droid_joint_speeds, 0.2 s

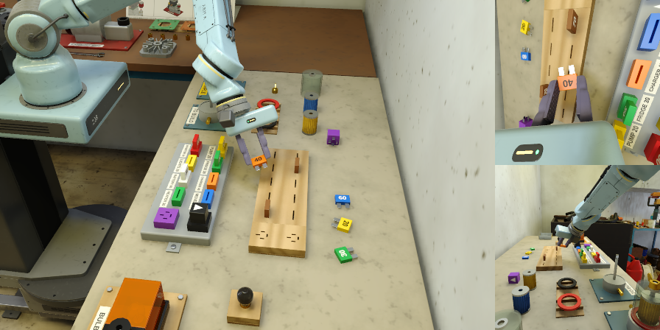R joints -23 66 -66 107 -68 -35 -15, 612 -250 76, 40 -47 -78, -90 -36 -25, 27. Torso joints 507. Camera 709 -975 620, -11 79 -61, 99 14 0

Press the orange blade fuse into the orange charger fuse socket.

[0.07, -0.23, 0.06, 0.16, 0.27, -0.13, 0.26, 1.00, -0.001]
